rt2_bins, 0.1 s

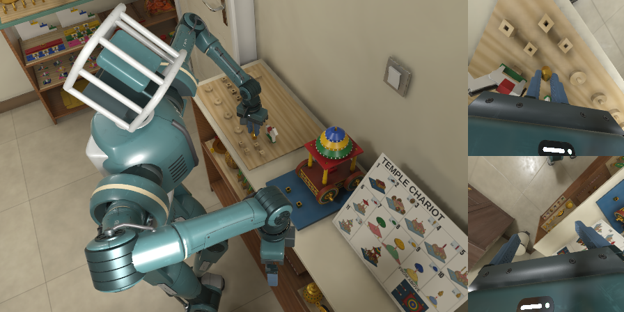R 392 -277 345, 0 0 -100, 0 100 0, 110. L 272 399 47, 0 0 -100, -89 46 0, 20. Base. Camera 432 -731 1238, -14 64 -76, 99 11 -9

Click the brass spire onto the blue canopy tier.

0 128 128 128 128 128 128 0 128 128 128 128 128 128 255 128 128 128
